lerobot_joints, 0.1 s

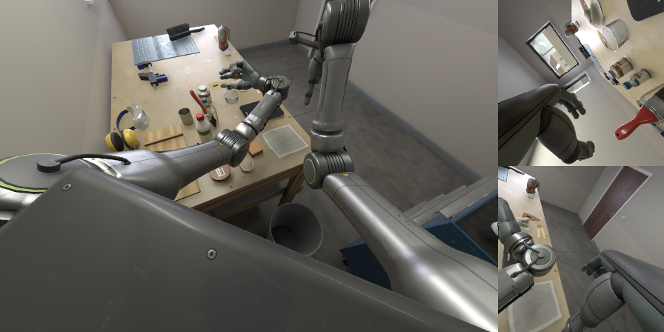R joints 61 -15 93 162 115 -165, 709 22 305, 0 0 -100, 100 0 0, 114, tips 18 -13 147, 25 124 148, 5 125 149, -15 125 145, -33 123 122. L joints 51 1 56 -87 -97 -14, 736 383 246, -50 86 1, -86 -50 -4, 56, tips 18 -19 148, 28 -92 149, 7 -92 149, -12 -48 78, -25 -47 71. Torso joints 838. Camera 123 27 653, 50 20 -84, 36 -93 0
{"right_j1.pos": 61.1, "right_j2.pos": -15.4, "right_j3.pos": 93.3, "right_j4.pos": 161.6, "right_j5.pos": 115.1, "right_j6.pos": -164.9, "right_grip.pos": 100, "right_thumb_x.pos": 17.7, "right_thumb_y.pos": -12.6, "right_thumb_z.pos": 147.0, "right_index_x.pos": 25.1, "right_index_y.pos": 124.1, "right_index_z.pos": 148.4, "right_middle_x.pos": 4.7, "right_middle_y.pos": 124.6, "right_middle_z.pos": 149.1, "right_ring_x.pos": -14.9, "right_ring_y.pos": 125.1, "right_ring_z.pos": 144.7, "right_little_x.pos": -33.4, "right_little_y.pos": 123.0, "right_little_z.pos": 122.4, "left_j1.pos": 51.4, "left_j2.pos": 0.6, "left_j3.pos": 56.5, "left_j4.pos": -87.2, "left_j5.pos": -97.2, "left_j6.pos": -13.7, "left_grip.pos": 49, "left_thumb_x.pos": 17.6, "left_thumb_y.pos": -18.7, "left_thumb_z.pos": 148.1, "left_index_x.pos": 28.4, "left_index_y.pos": -91.8, "left_index_z.pos": 149.2, "left_middle_x.pos": 7.2, "left_middle_y.pos": -92.5, "left_middle_z.pos": 149.0, "left_ring_x.pos": -11.7, "left_ring_y.pos": -48.0, "left_ring_z.pos": 78.5, "left_little_x.pos": -25.2, "left_little_y.pos": -46.7, "left_little_z.pos": 70.9, "t1.pos": 837.6}

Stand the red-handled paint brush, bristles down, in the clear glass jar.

{"done": true}
